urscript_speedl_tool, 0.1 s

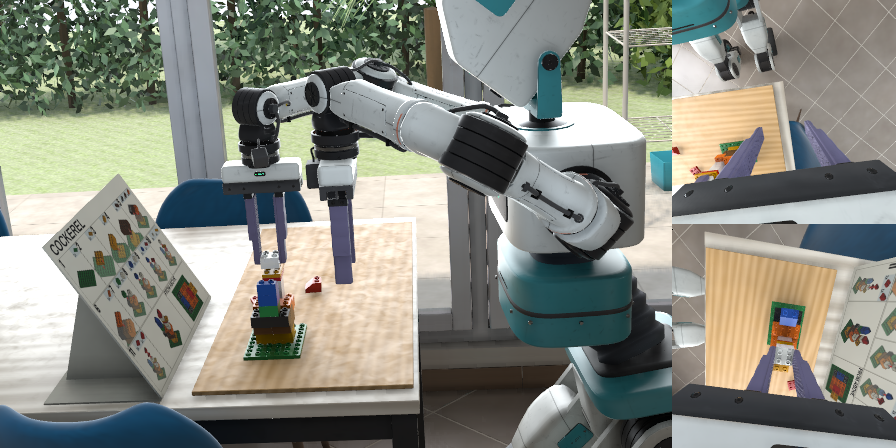R -154 575 1646, 0 100 1, -100 0 6, 31. L -23 513 1406, 0 100 0, -6 0 -100, 76. Base. Camera 733, -2 30 95, 100 7 0

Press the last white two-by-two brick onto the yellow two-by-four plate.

speedl(in_tool([0.000, 0.000, 0.020, 0.00, 0.00, 0.00]), a=5) # right
rq_move(213) # right
speedl(in_tool([0.000, 0.000, 0.000, 0.00, 0.00, 0.00]), a=5) # left
rq_move(104) # left
set_base([0.000, 0.000, 0.00])
